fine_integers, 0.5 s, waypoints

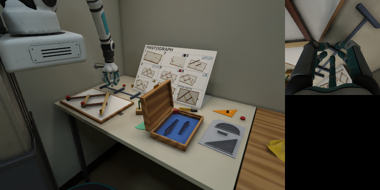R 429 399 854, 0 0 -100, 100 -1 0, 33, tips 0 -25 147, 23 -8 146, 15 20 146, -14 20 147, -23 -7 146. Base. Camera 35 -615 1266, 48 76 -43, 84 -54 -2
42918,39902,85365,-22340,-22072,69,3294,0,-2466,14690,2310,-752,14646,1464,1969,14636,-1415,1964,14665,-2311,-727,14645,0,0,0

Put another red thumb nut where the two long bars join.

53628,45332,84947,-11615,-29174,51,3284,0,-2463,14694,2263,-801,14600,1465,1982,14633,-1426,1970,14662,-2319,-737,14641,2,3,-1
